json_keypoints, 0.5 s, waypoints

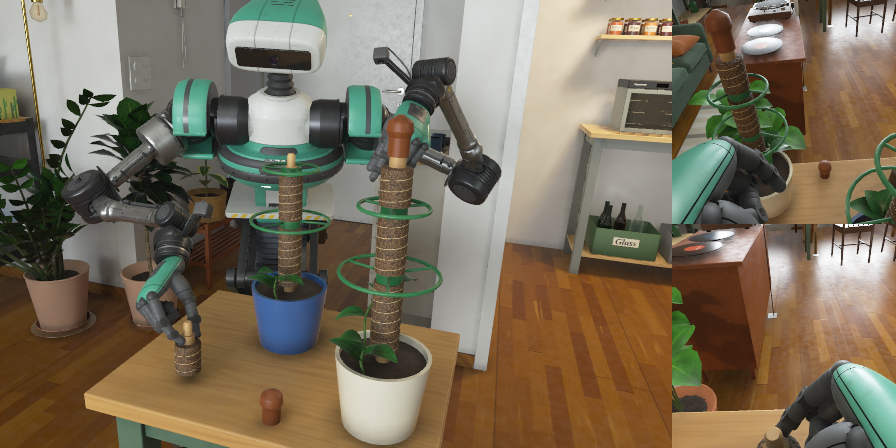R 628 -117 82, 38 52 -77, 81 -59 0, 8, tips 15 30 124, 16 61 125, 7 44 64, -9 41 57, -21 41 52. L 503 189 338, -2 -48 -87, -100 4 0, 42, tips 15 -7 125, 15 -86 126, 7 -43 74, -10 -40 66, -21 -39 60. Base. Camera 1390 81 516, -95 5 -30, 4 100 4
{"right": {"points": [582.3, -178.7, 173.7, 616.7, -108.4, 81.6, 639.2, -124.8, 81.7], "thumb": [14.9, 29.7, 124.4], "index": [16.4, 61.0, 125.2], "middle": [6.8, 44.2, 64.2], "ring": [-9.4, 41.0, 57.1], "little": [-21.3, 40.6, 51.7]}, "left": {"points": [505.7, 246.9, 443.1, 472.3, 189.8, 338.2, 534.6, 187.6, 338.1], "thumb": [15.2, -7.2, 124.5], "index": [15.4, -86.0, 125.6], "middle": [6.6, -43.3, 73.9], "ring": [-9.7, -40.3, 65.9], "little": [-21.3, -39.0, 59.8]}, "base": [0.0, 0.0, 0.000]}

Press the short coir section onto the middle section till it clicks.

{"right": {"points": [571.7, -167.3, 288.5, 599.0, -94.6, 196.5, 616.7, -103.8, 196.6], "thumb": [15.8, 38.0, 122.2], "index": [16.5, 52.3, 122.2], "middle": [6.8, 45.2, 63.1], "ring": [-10.5, 43.2, 56.0], "little": [-21.0, 40.9, 51.4]}, "left": {"points": [503.9, 247.9, 442.8, 471.7, 189.8, 338.1, 534.4, 187.8, 338.7], "thumb": [15.1, -7.3, 124.5], "index": [15.4, -86.2, 125.6], "middle": [6.6, -43.9, 73.4], "little": [-21.2, -39.0, 59.9]}}
